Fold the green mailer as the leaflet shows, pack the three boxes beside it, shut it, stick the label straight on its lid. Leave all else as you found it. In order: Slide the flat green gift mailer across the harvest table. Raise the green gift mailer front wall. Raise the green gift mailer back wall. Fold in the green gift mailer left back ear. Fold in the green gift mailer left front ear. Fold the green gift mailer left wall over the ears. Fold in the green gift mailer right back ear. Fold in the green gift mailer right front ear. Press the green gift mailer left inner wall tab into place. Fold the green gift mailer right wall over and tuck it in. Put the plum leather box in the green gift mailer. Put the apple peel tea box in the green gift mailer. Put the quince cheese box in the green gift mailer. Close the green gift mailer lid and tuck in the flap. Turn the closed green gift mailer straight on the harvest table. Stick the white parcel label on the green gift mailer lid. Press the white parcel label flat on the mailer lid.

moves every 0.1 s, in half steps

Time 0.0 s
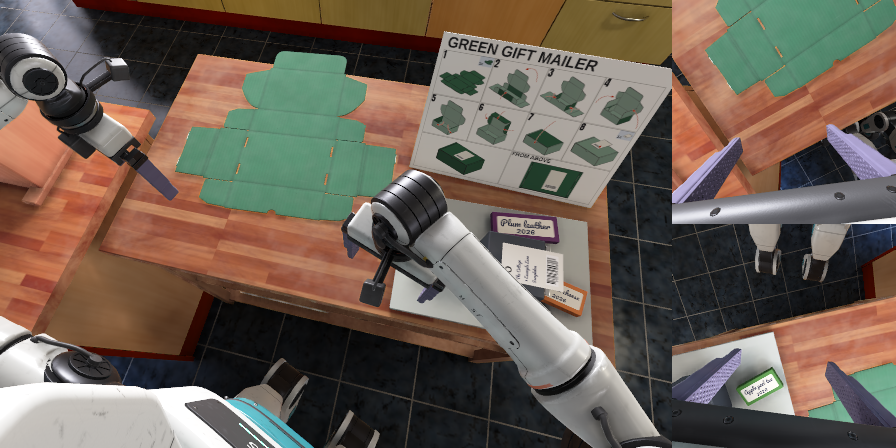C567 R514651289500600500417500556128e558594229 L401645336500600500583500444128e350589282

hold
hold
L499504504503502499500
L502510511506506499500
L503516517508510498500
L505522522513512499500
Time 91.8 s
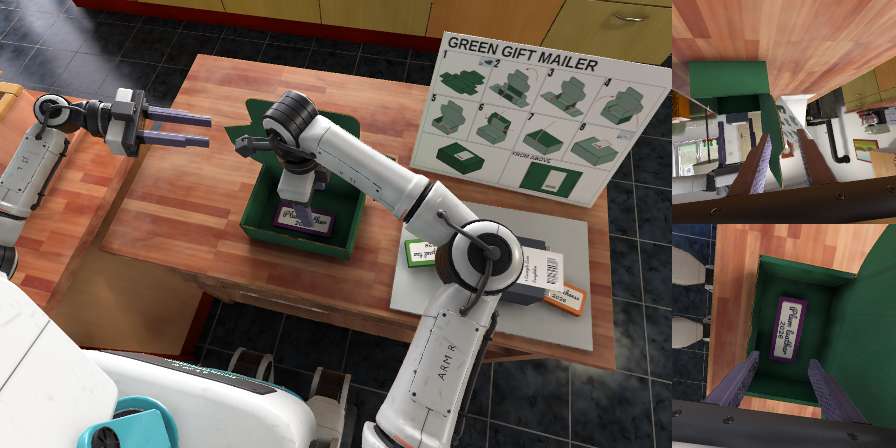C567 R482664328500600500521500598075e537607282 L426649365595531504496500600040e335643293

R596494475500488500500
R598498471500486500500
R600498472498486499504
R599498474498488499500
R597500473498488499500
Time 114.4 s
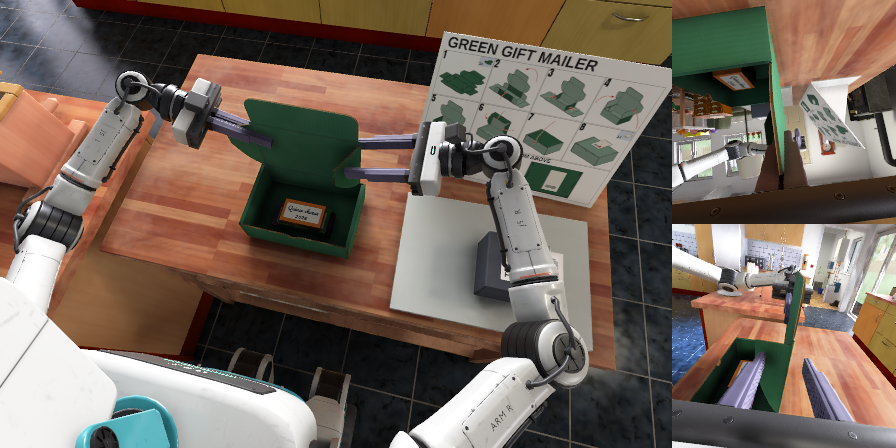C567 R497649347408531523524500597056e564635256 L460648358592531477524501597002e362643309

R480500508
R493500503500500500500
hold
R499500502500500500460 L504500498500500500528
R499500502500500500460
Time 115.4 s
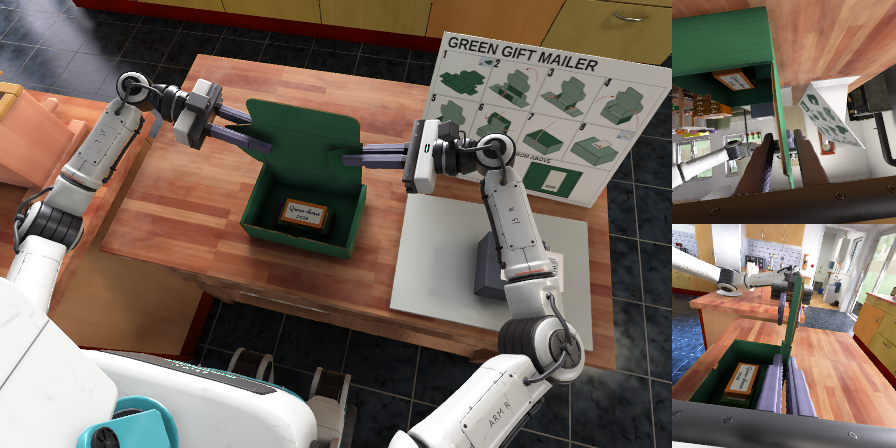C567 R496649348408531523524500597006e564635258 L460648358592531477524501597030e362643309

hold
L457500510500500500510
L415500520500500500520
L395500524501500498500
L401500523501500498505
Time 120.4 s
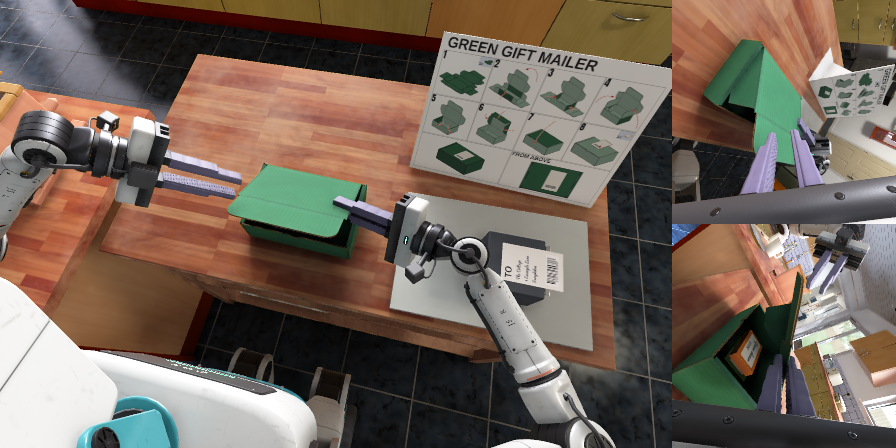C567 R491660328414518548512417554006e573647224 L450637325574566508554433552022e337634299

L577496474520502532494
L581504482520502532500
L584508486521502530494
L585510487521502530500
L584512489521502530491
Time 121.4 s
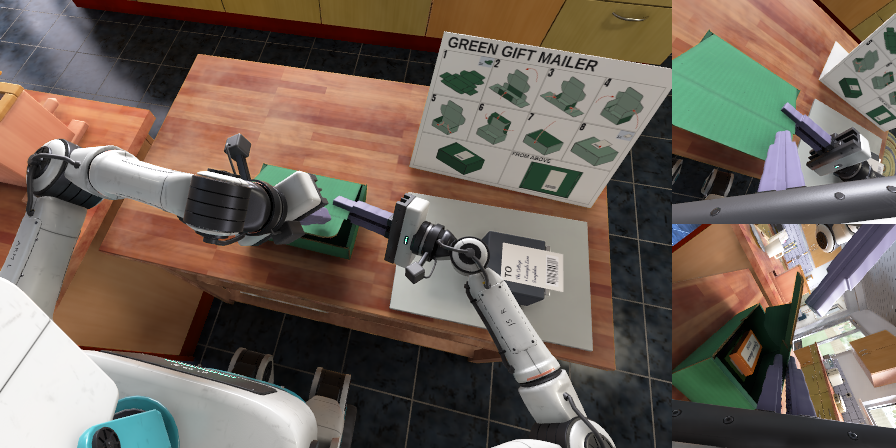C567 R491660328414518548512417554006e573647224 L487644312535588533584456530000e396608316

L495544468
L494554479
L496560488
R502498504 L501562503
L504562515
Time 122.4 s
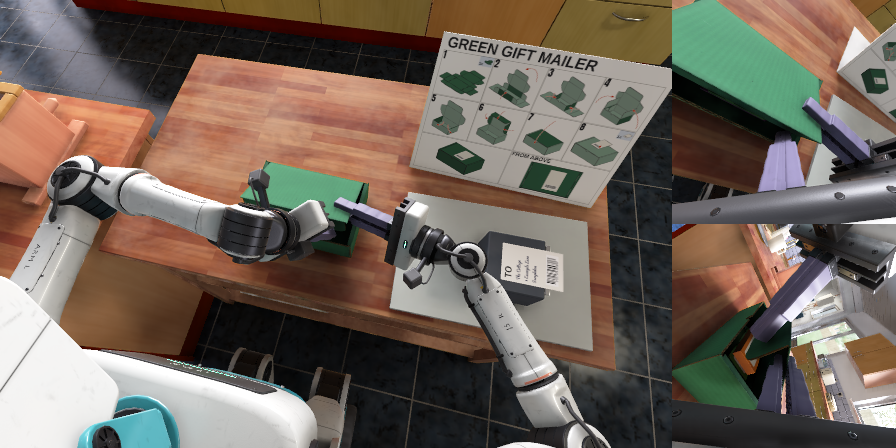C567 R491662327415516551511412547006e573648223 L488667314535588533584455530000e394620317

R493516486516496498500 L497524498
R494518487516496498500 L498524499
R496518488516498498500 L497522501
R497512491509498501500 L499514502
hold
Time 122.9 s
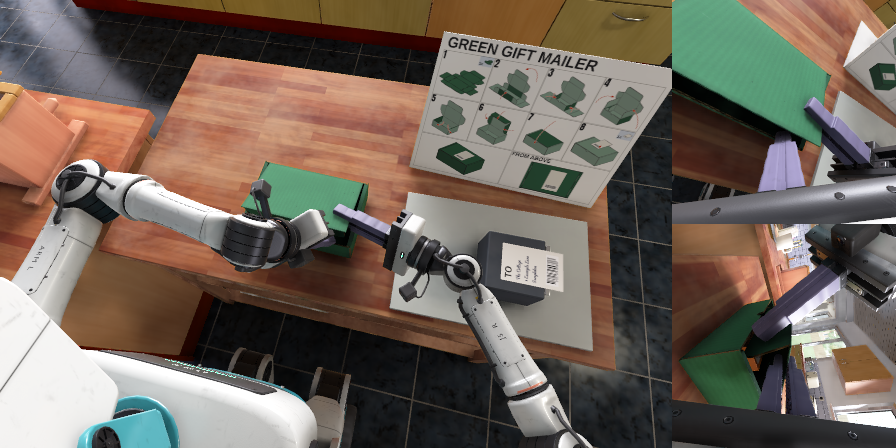C567 R490665326416512552508406534006e571653219 L487671313535588532584455530000e394623317

hold
R496504495 L498498499
R496504495499496502500 L493490493
L479462491494502501500
L464432493488504504500
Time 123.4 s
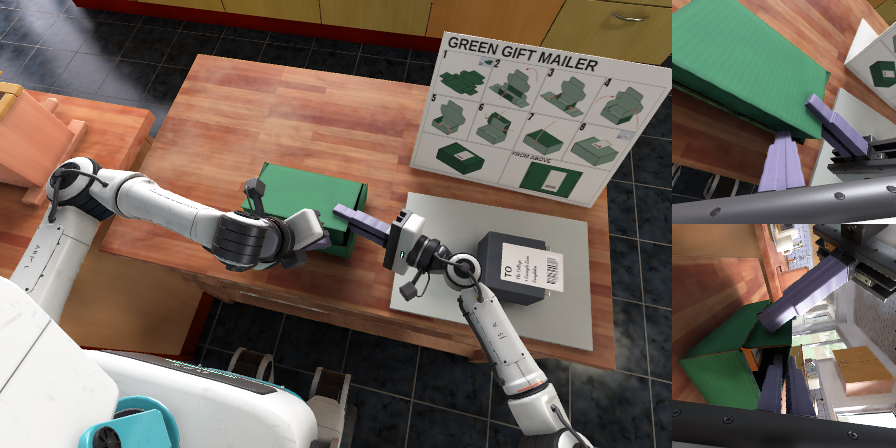C567 R490665326415512552508406534006e571653220 L484666311534589529585457530000e393621317

L457424503483506503500
L458434513481506504500
R499506497499500502500 L467460543479506506500
L478488569479506506500
L487516578482506505500
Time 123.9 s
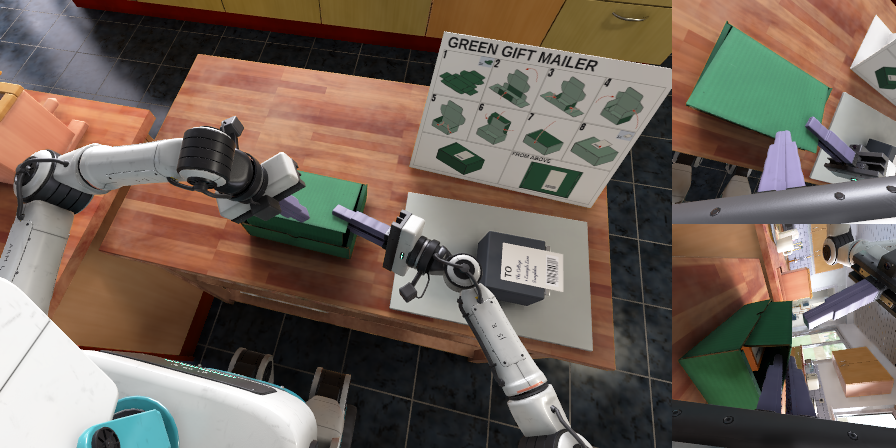C567 R490665325415512551507406534006e571653219 L475655321531594510589467532000e384616318

L493530572488504504500
L497532544
R498504499499500502518 L500528514
L499516502
hold
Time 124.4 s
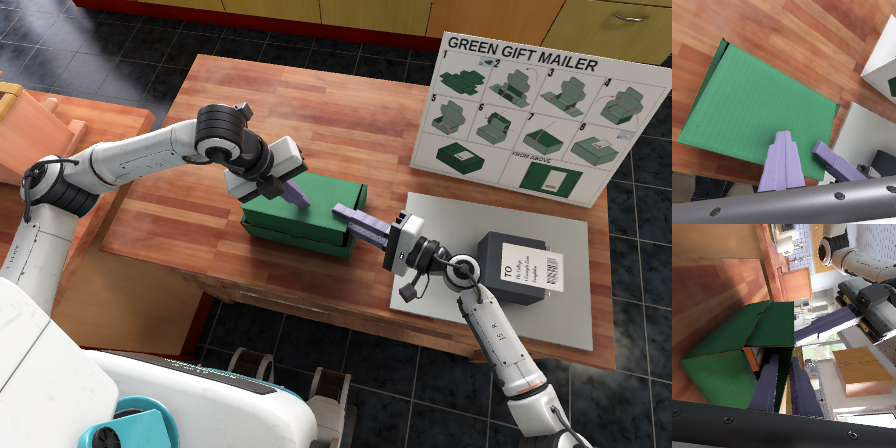C567 R490666325415512551508406534024e571653219 L475662329530595506589469532000e383620318

R500502500 L500500500500500500500
hold
hold
R512502496496500488500
R524502489493500474500
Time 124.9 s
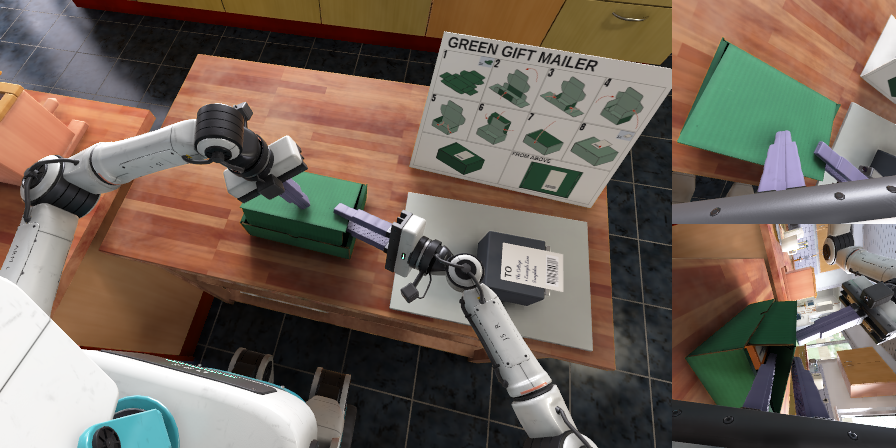C567 R492666324416518551502407536024e572652219 L475662329530595506590469532000e383620318

R530500487492500468500
R536498485492500468500
R555486479490500467500
R568476473489500469500
R550480483494500479500
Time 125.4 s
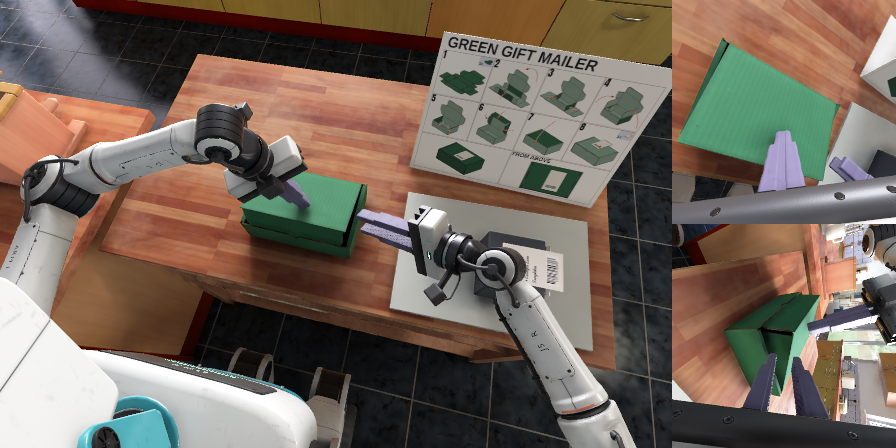C567 R505662319426546549476413544024e578634215 L475662329530595506590469532000e383620318

hold
hold
hold
hold
R496502485489506505497 L499518494
R494504470479514510496 L498536489
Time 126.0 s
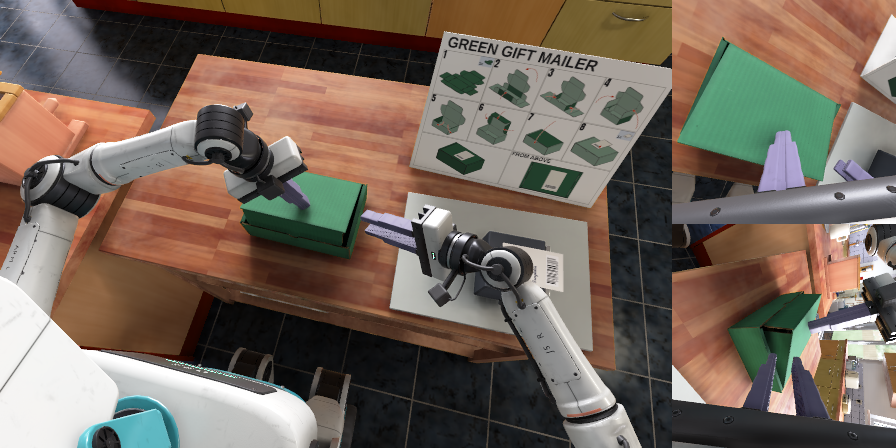C567 R505662317426547548476415547024e579631214 L475663329530595506590469532000e383621317

R494506465475518512500 L497542491
R494506465475518512497 L499540494
R494506465475516512500 L499534497
R493504464476516511500 L499526497
R492504466476516511500 L500520500
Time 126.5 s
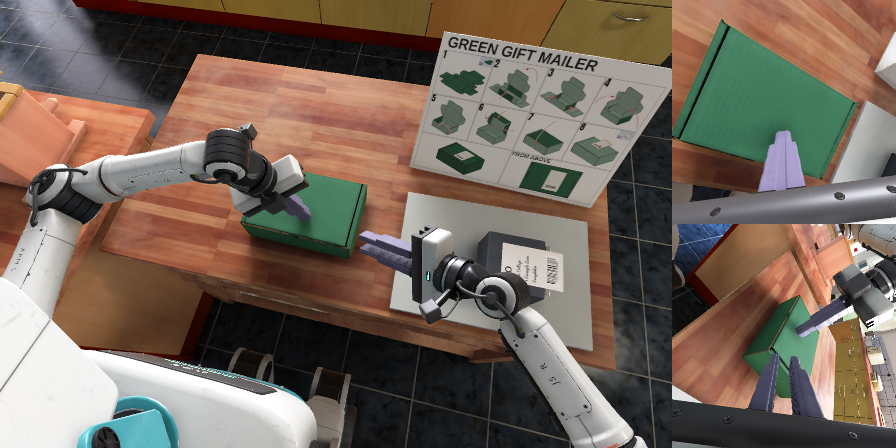C567 R504664308429550549495427568017e579623205 L474672327530595506589469532000e381626317

R493506467475516512496 L500516500
R493508471475516512500
R492510476476518511500 L500504500
R488512482476518511500 L500478500
R484514487475516512496 L498452506
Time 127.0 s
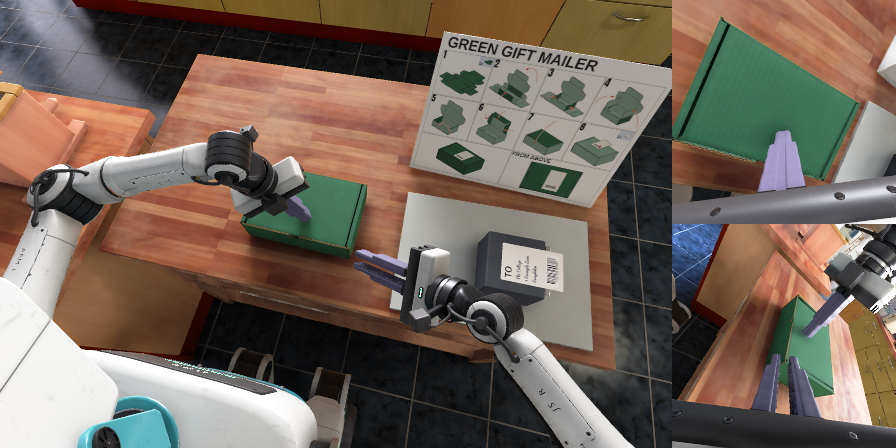C567 R501666300431554549515445582013e579618200 L474672327530595506590470532000e381626317

R482516495475516512500 L485458541495498504500
R482520502476516511500 L470486574487496508500
R479524510476518511500 L464500591485496512500
R478524512475518512500 L464504594486496510500
R478522512475516512500 L465502592488496511500
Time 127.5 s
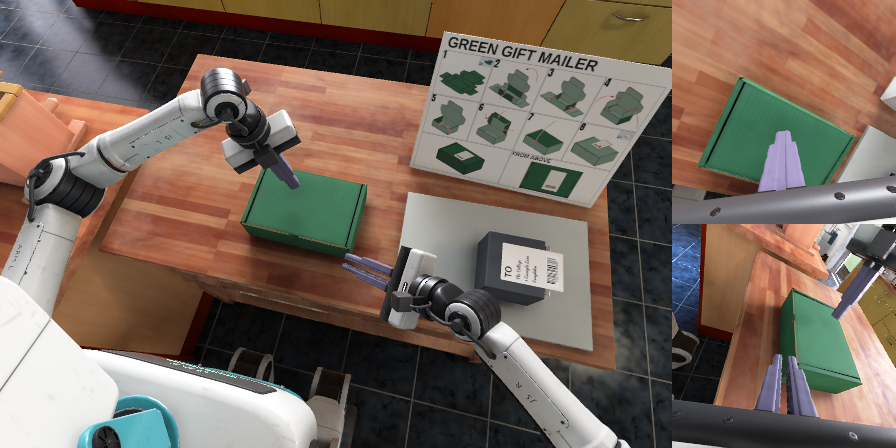C567 R496672301433557547534468588008e579624205 L467667346523597497590480538000e385620318

R478524512476516511492 L465504589488496511500
R482520509480514508500 L472506575492496509500
R486514507484512506500 L480510556494498506500
R488512507487510506500 L481510547496498507500
R486516507486510507500 L483524537497498505500
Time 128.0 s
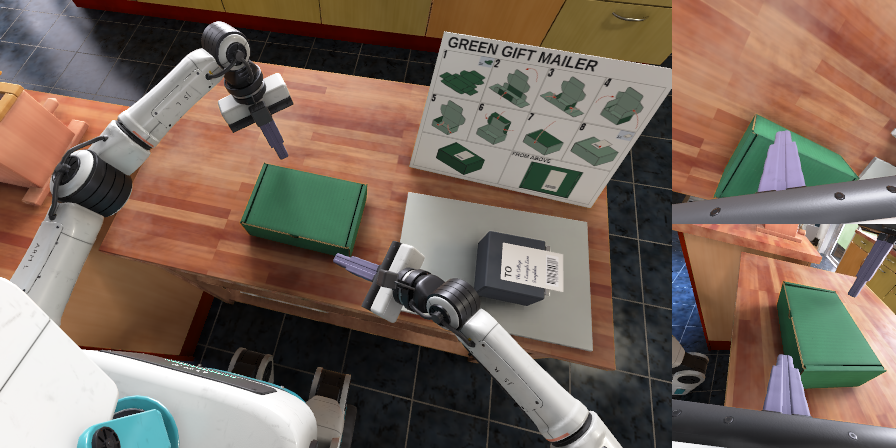C567 R491677304434560545547487587000e579632212 L460669364516598488591491541000e402615316

R482520509480514508500 L490558515
R487518516480514508500e496514528 L487572494
R511510524489508505500e496508517 L475546476502498501500
R535502535e498504511 L462512463
R550502548 L450500448
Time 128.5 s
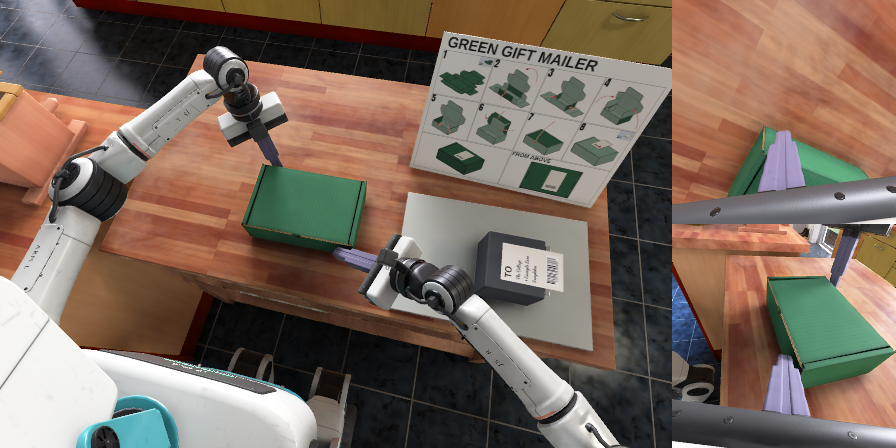C567 R492680309434562543554500584000e578636218 L454680362515598488590492542000e391622317

R555500563 L447500436500500500500
R547500570 L453500426501500498500
R536500576 L464500421
R525500581 L474500420501502498500
R513500585 L484500422503500499500
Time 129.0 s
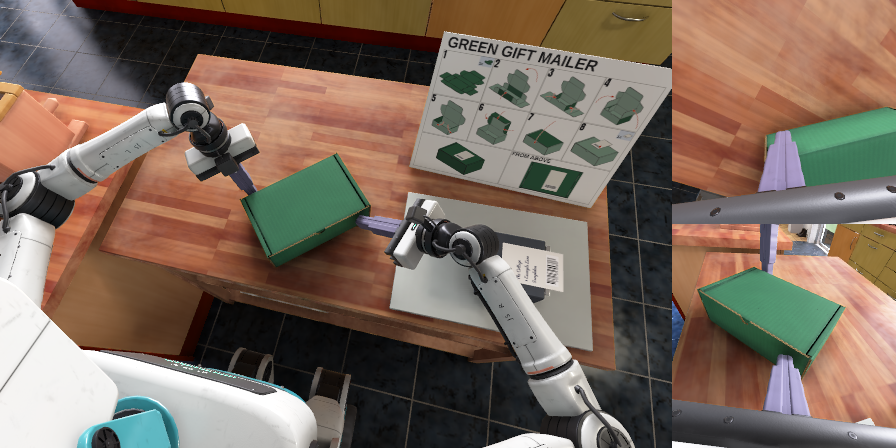C567 R504680328433561542554500584000e574642229 L442680342516598491590489543000e365627314

R499500585 L495500420503500499500
R491502571 L501500429503500499500
R492502538 L502500461
R499500509
hold
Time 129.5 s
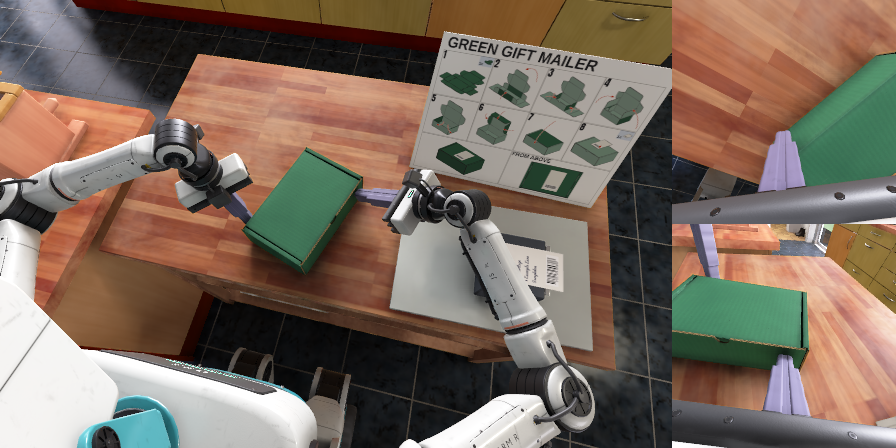C567 R503680343434561543554500584000e569645242 L441680329516598494590488543000e359628312

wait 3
L502500501
hold
L502500501
hold
hold
R489500531 L512500467503500499500
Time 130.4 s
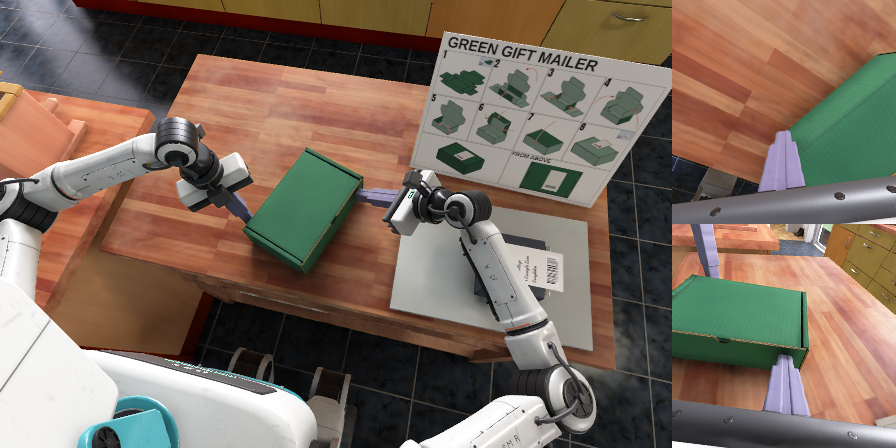C567 R503680342434561543554500584000e569645242 L441680329516598493590488543000e360628313

R481496557 L521496439506500499500
R490474541 L511474454
R508448513 L492448487
R518436498 L483436501
R516434494499502502510 L486442507500498500510
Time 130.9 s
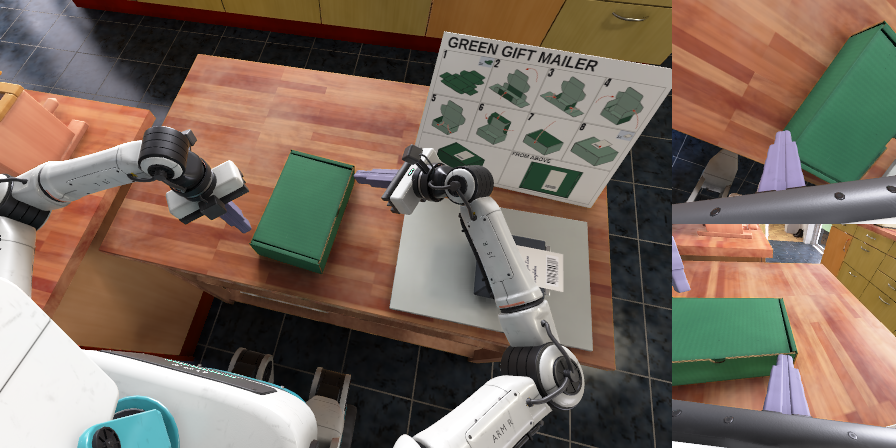C567 R503671350434561543554500584000e566642249 L442671321517599496590486542000e359624313

R509420497493508507507 L496462521501488506509
R511406495487516516509 L506482535504480512517
R533420483484520521500 L513492542506476516500
R557446468483522522508 L512492544506474516515
R576472457484522521500 L513492542506474516500e544460510
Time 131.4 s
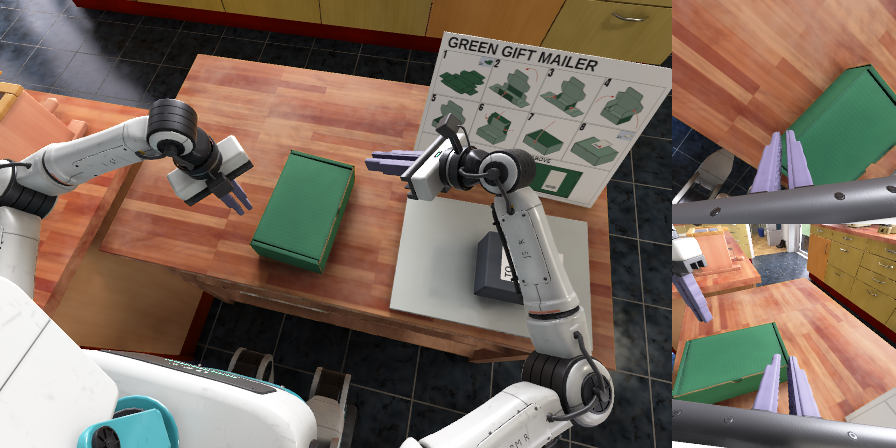C567 R511651346432557546565517574012e571635244 L443665330506600502582494558008e368618316

R587492452485520519504 L513492542506476516526e543446507
R591500450485518519500 L512492544506476516500e545446504
R592502448485518519504 L511492541507476514500e547458502
R592500448485520519500 L505494525506484509500e531476501
R592500448485520519503 Le507492500
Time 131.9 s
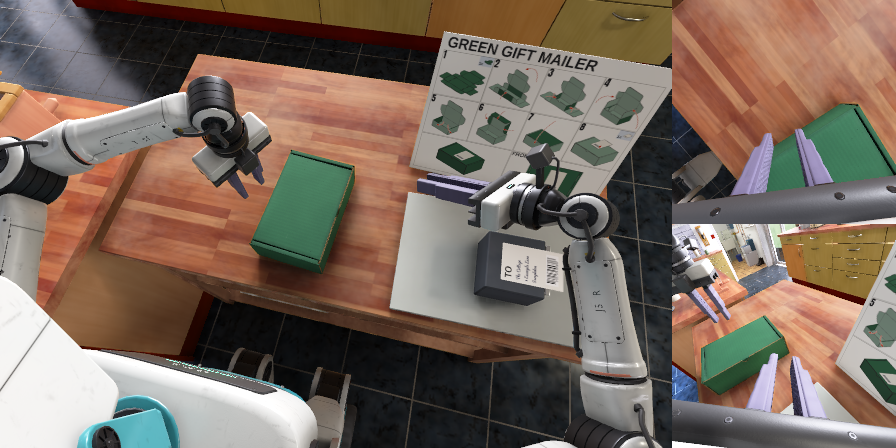C567 R536650332432551552573539556020e578631223 L446663340492599507568500573034e379606317

R591500450483518518500
R591500450483518518504
R591502450485518519500
R592502448485520519504
R591500450485520519500
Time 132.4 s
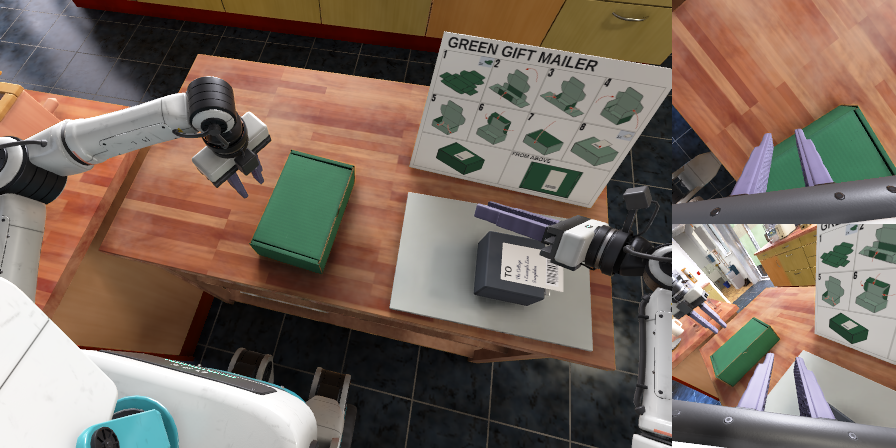C567 R561650317433547557572560536031e580624208 L446663340492599507568500573034e379606317

R591500450485518516504
R592502448485518516500
R592502448485520519503
R591502450485520519500
R591504450483518518504
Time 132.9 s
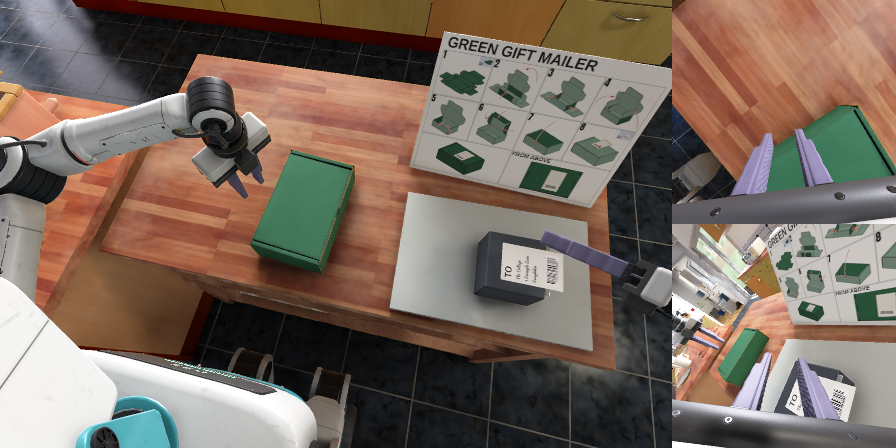C567 R586649303436543564565575514038e579620203 L446663340492599507568500573034e379606317

R587516452483518518500
R583532454482520519504
R573554459482520519500
R559568469486518517500
R533548483491512511500
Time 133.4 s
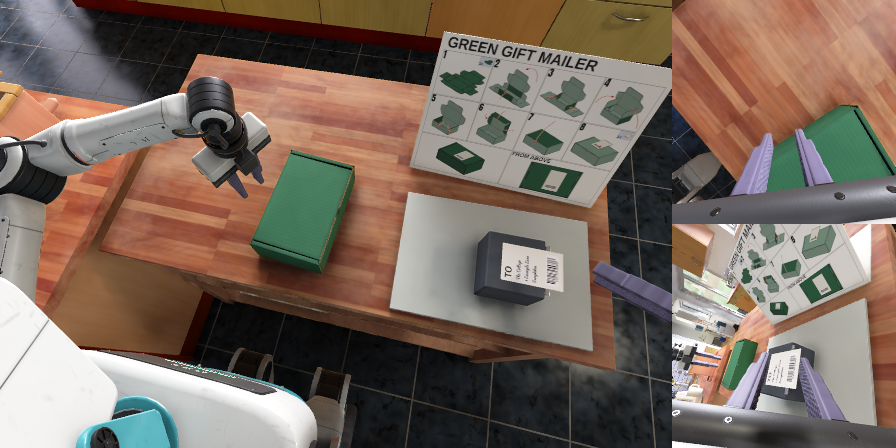C567 R607660290440541569550586492046e579627212 L446663340492599507568500573034e379606317

R509518497
L500500500
hold
hold
hold
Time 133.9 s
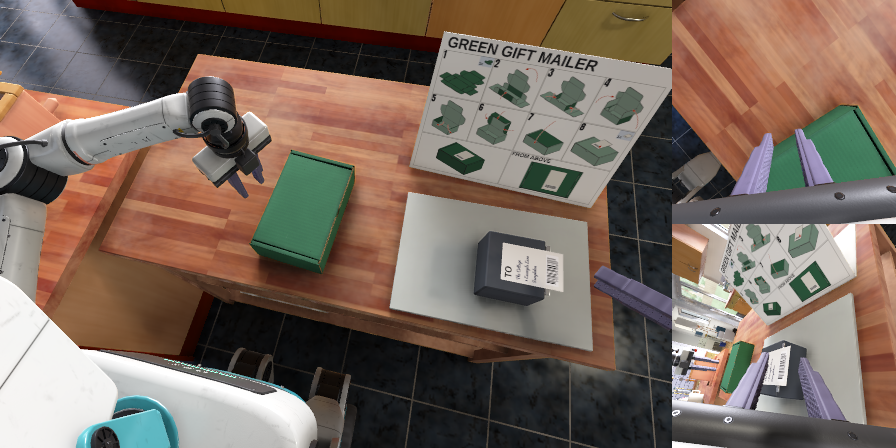C567 R608662290441542569548587489046e579628213 L446663340492599507568500573034e379606317

R479514510
R457530522
R449534526
R453530527
R468520520
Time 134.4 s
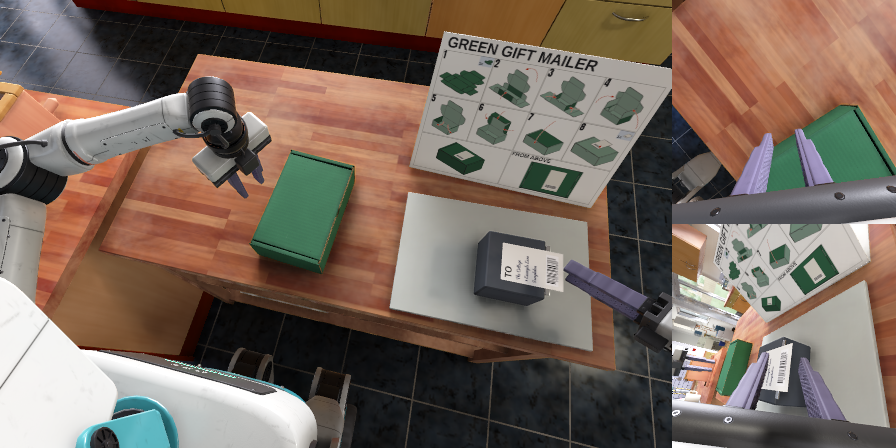C567 R599669295441542569549587489046e579625205 L446663340492599507568500573034e379606317

R484508509500500500460
R492496504500500500460
R493488503500500500460
R497490501500500500469
hold
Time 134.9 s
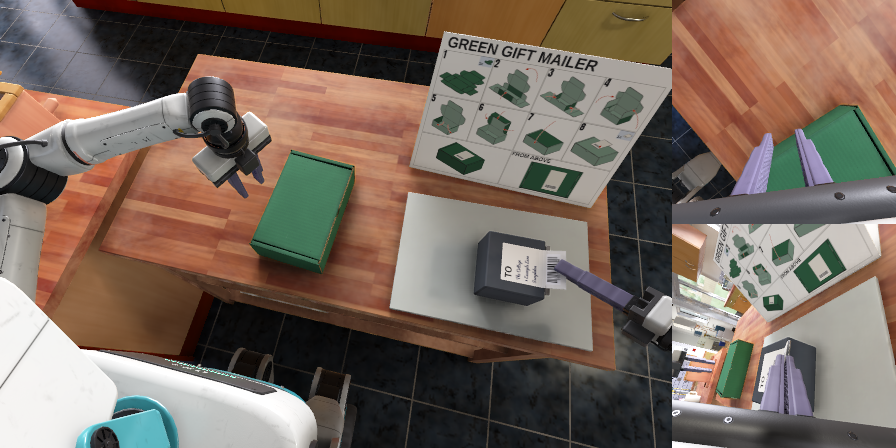C567 R596668297441542569549587489000e579623203 L446663340492599507568500573034e379606317

hold
hold
hold
R492480502
R483456503
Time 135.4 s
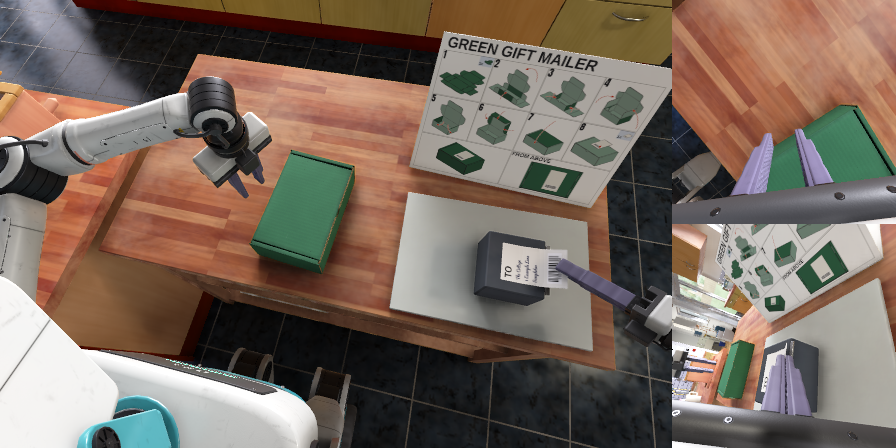C567 R595665297441542569549587489000e579622202 L446663340492599507568500573034e379606317

R475436505500500500500
R474426507
R465424510e493458471
R450434515500502500500e490460467
R426460521
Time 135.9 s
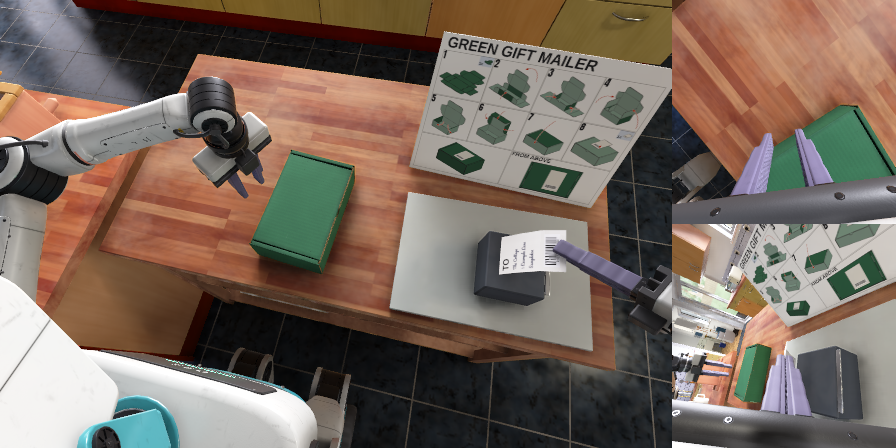C567 R584647300442542570549586488000e578610195 L446663340492599507568500573034e379607317

R409486526502502501500
R399500529502502501500
R399502529
R399502529500502500500
R401502530
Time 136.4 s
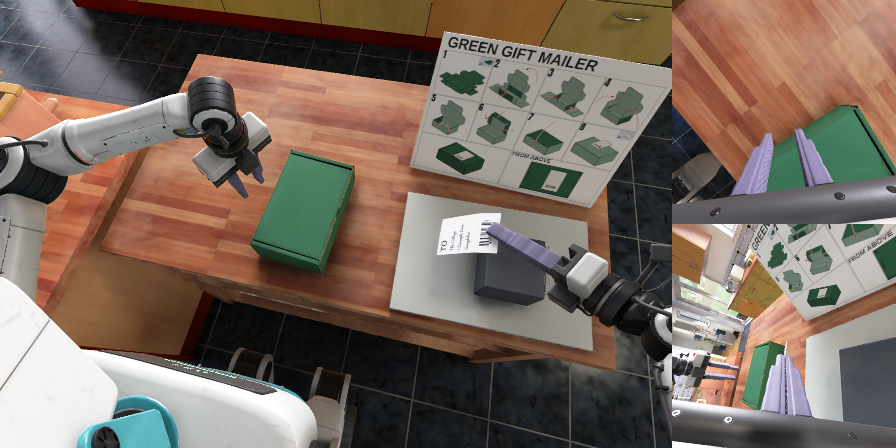C567 R556647308443542571549586487000e575602190 L446663340492599507568500573034e379606317

R401502530500502500500
R399502529
R399502529502502501500
R404502530
R417500524500502500500
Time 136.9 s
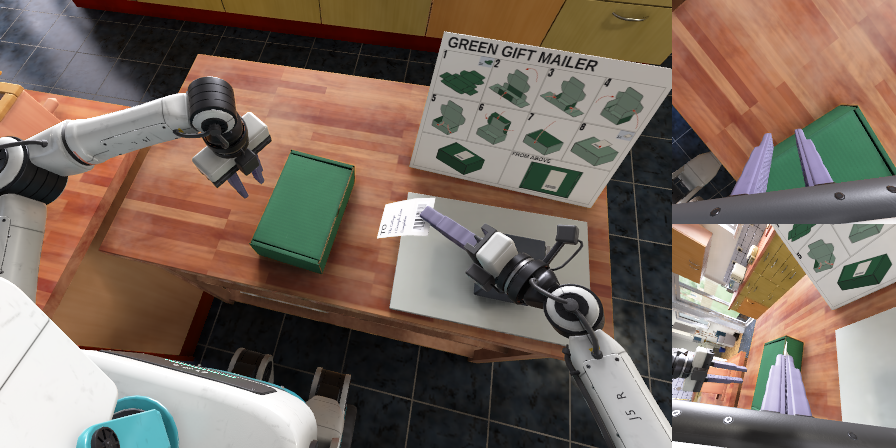C567 R529647317445542572548586487000e577604194 L446663340492599507568500573034e379606317

R429500520
R431500517e512548529
R439500512501498503500e510596528
R462498513501502503500e504618519
R476500515500504500500
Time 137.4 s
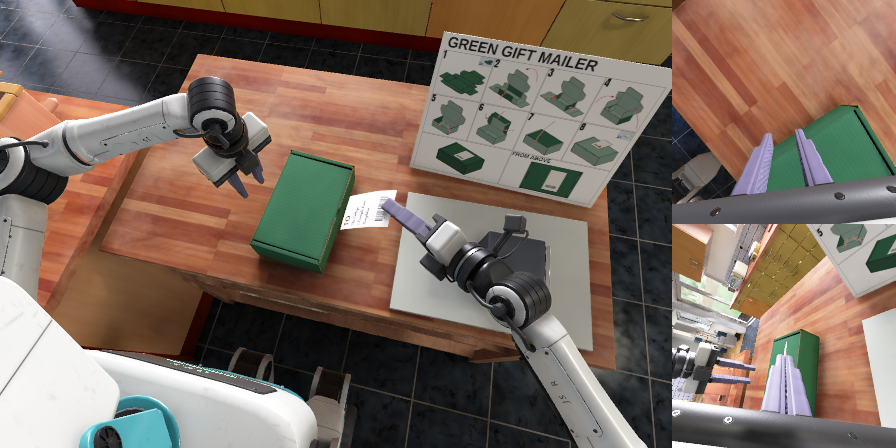C567 R515647321445542572548587486000e579623202 L446663340492599507568500573034e379607317

R472502513
R466502511500502500500
R461502512
R438502517
R411502525500502500500
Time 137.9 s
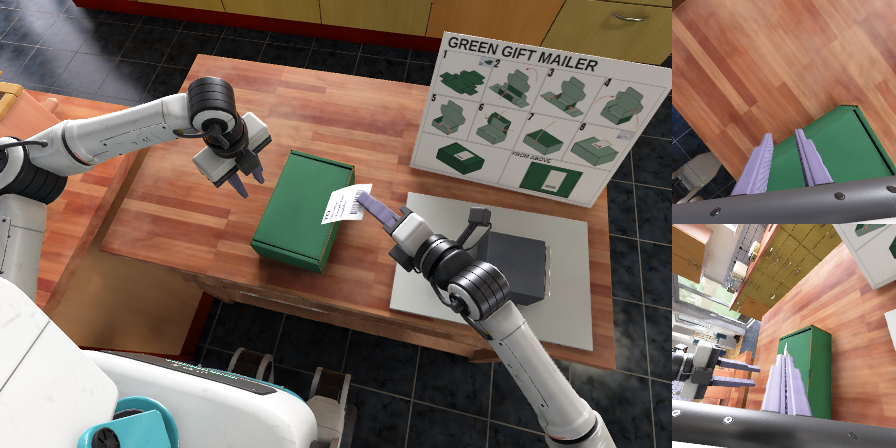C567 R501648325446542573548587486000e577639212 L446663340492599507568500573034e379607317

R401502530
R401502530500502500500 L499500502500502500500
R410514527500504500500 L499500504500506500500
R425524522 L499500509500510500500
R456518512 L500500507500508500500
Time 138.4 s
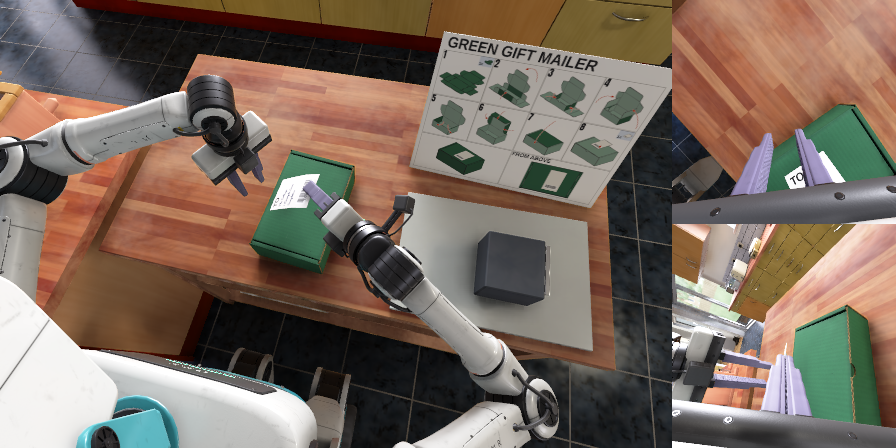C567 R477651332448542574547587484000e563658238 L446663341493599508572500570034e379607317

hold
R500502500 L500500500
hold
hold
hold
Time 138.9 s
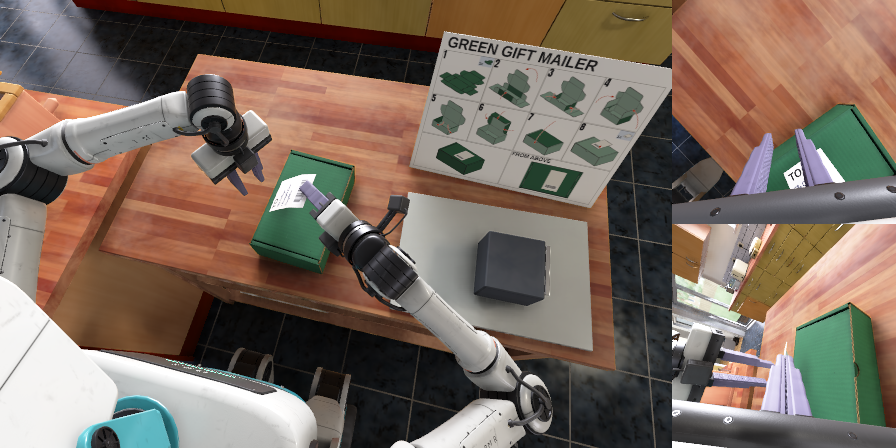C567 R477652333448542574547587484000e562660239 L446663341493599508572500569034e379607317

hold
L498500499
hold
hold
hold
R503516507
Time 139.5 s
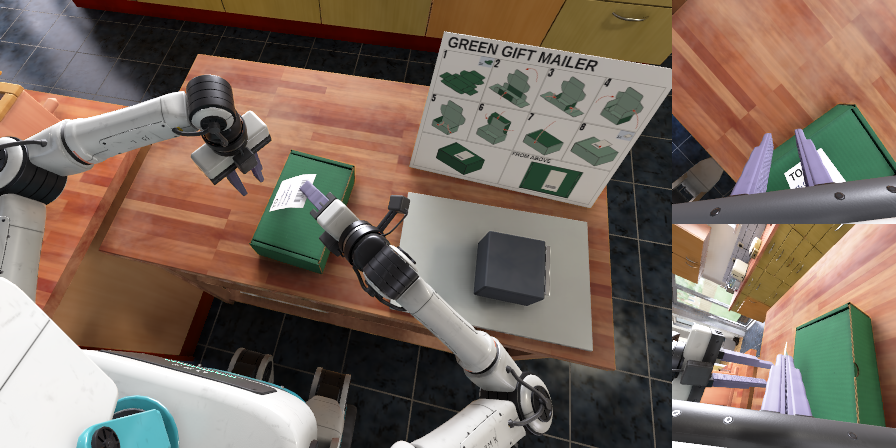C567 R477652333448542574547587484000e562660239 L446663341493599508572500569034e379607317

R507534512
R513540509
R518536502501500503500 L506502499
R518536498502500504500e514500461 L535508494
R518538495503500507500 L567516489
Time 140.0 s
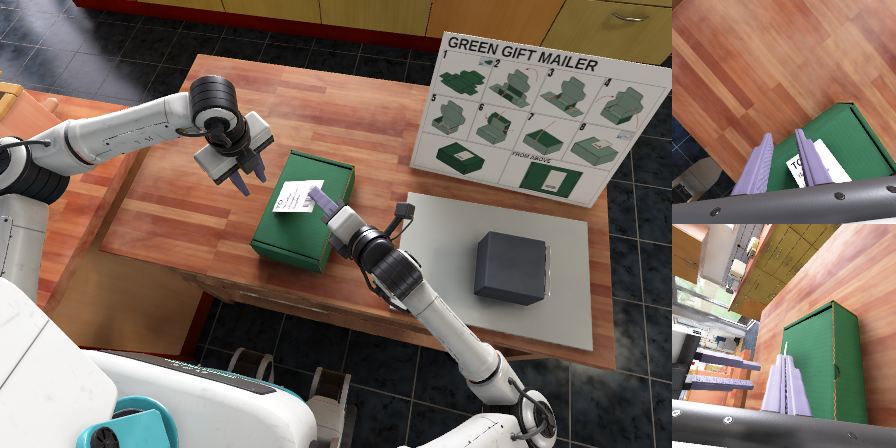C567 R480661334447541574546588485000e563661232 L449664341493599508572500570034e382607317

R518540495503500509500 L582522485
R515536496503500509500 L577524486
R508522496503500507500 L546528492
R501508498501500503500 L517532497
L502532501
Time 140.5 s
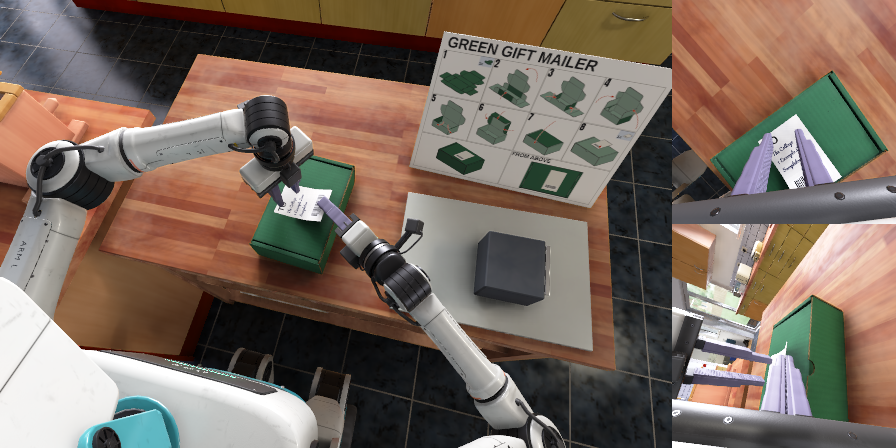C567 R483669333445535575540591487000e565662224 L464671338492599508572500570034e396610316

R500500500500500500514 L500524500
R500496500 L500512500
R499494502
R499494502
R500498500
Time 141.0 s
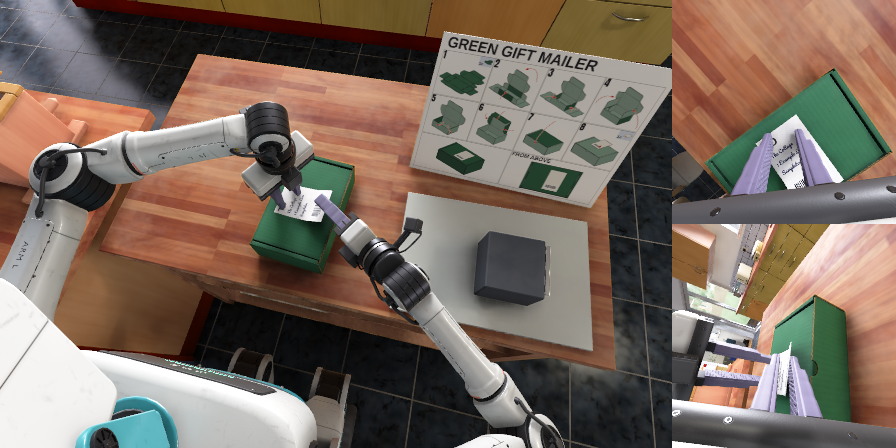C567 R483668333444535575540591487014e565662224 L464673338493599508572500569034e396611317

L497510501
hold
hold
hold
R511496498
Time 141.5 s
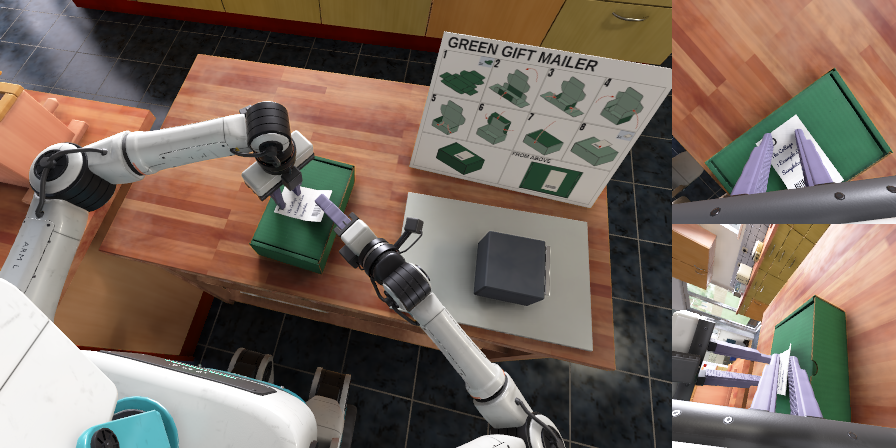C567 R483668333445535575540591487014e565662224 L464673338493599508572500569034e396611317

R523492494
R529492493
R531488489497498498528
R538472468487494491500
R546454444477490485540 L497508501
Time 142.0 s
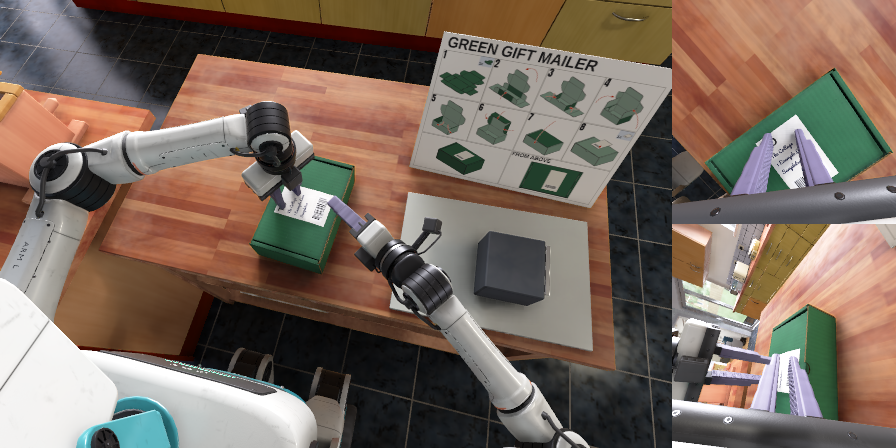C567 R491663328444540573543589484023e572652220 L464673338493599508572500569034e396611317

R550446435472488481540 L497492501
R548448438473486482526 L503476499
R529466459483490489500 L533478490
R508486484 L561494480
R501500498 L548518486
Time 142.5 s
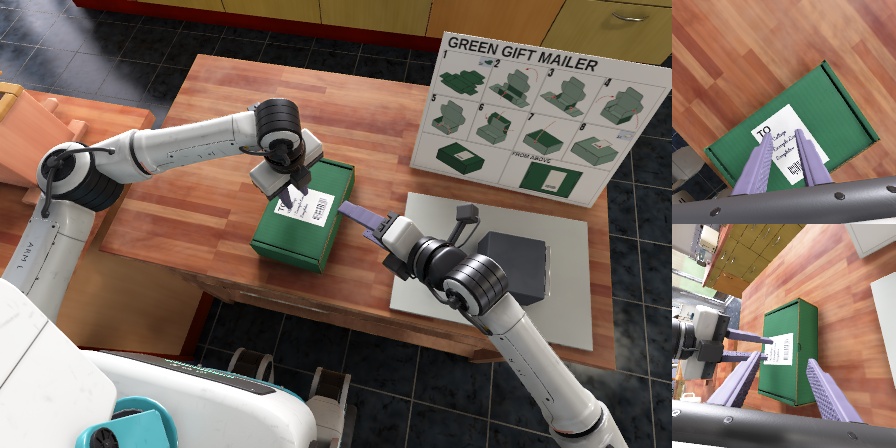C567 R500653316445558559555579473070e578636216 L470670336492599508572500569034e402609315

L515530496
L500524500
L500506500
L500490500
L504476498
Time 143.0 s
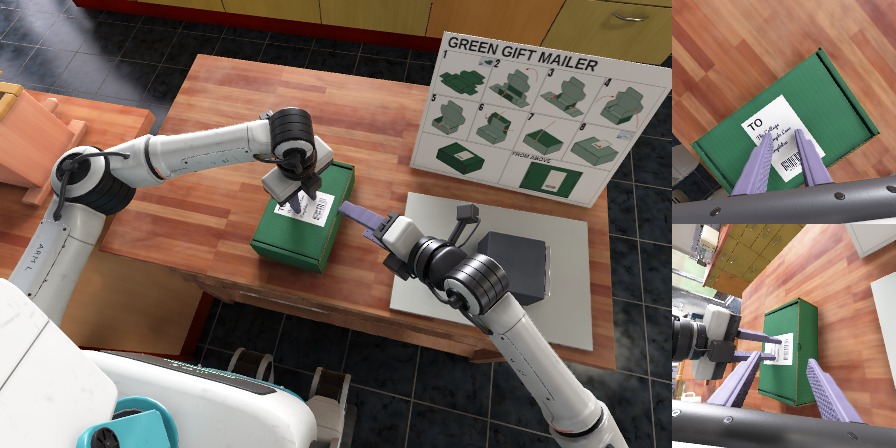C567 R500653316444558559555579473070e578636216 L473673335492599508572500569034e404611315

L533478490
L560496482
L546518485
L516532494
L499522502
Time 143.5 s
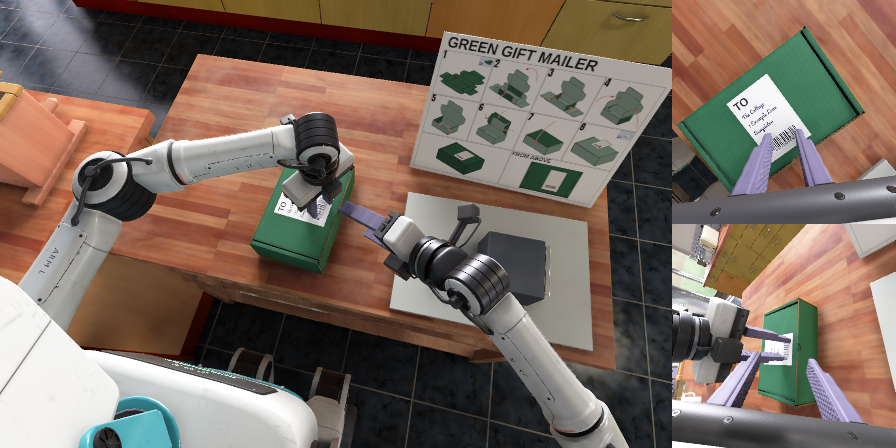C567 R501653316444558559555579473070e578636216 L481674332492599508572500570034e413611312

L497502501499502497503
L496478502
L491448503500500500529
L478434507
L465440510500500500539
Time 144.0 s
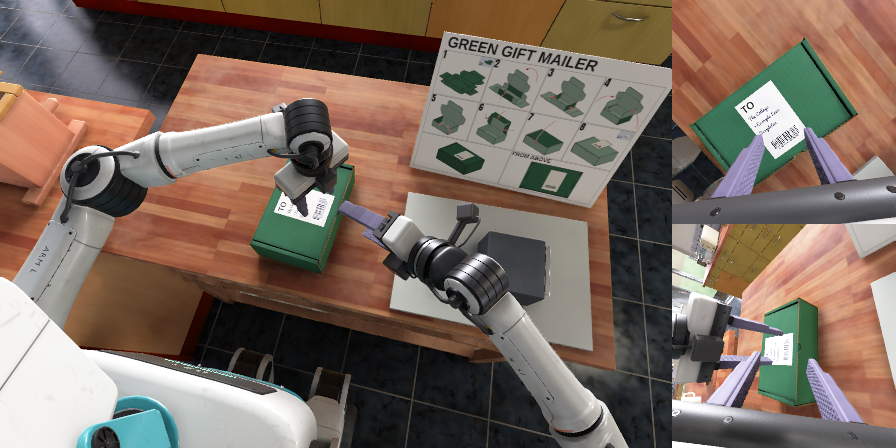C567 R500653316444558559555579473070e578636216 L479665333493599508572499569063e411606312

L457444515
L460448514e467464502
L475470505
L492490502
hold
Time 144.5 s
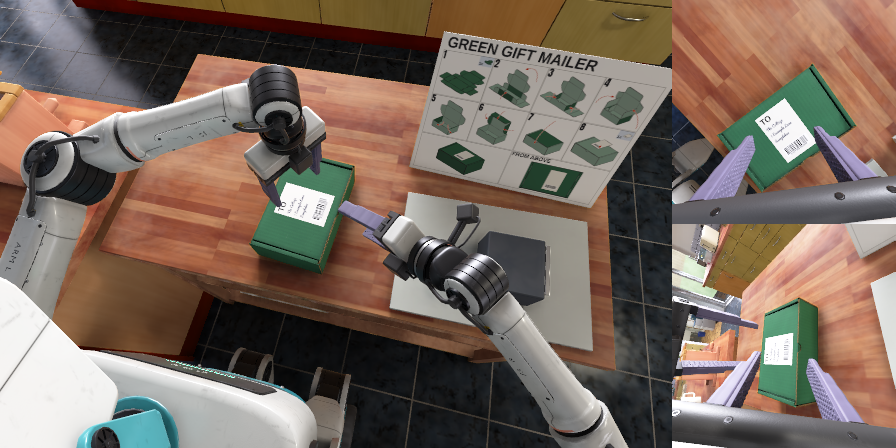C567 R500653316444558559555579473070e578636216 L471655335493599508572499569090e403600313

hold
hold
hold
L500502500
hold
hold
